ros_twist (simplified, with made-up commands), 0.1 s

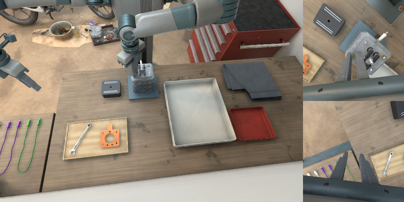R 558 -511 227, 0 0 -100, 52 85 0, 33. L 503 -62 186, 0 0 -100, -72 70 0, 12. Base. Camera 973 -44 813, -43 7 -90, 12 99 2

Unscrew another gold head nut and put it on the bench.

right_twist: {linear: {x: 0.000, y: 0.000, z: 0.000}, angular: {x: 0.00, y: 0.00, z: 0.00}}
right_gripper: {position: 0.033}
left_twist: {linear: {x: 0.013, y: -0.005, z: 0.001}, angular: {x: 0.00, y: 0.01, z: 2.08}}
left_gripper: {position: 0.000}
cmd_vel: {linear: {x: 0.000, y: 0.000}, angular: {z: 0.00}}
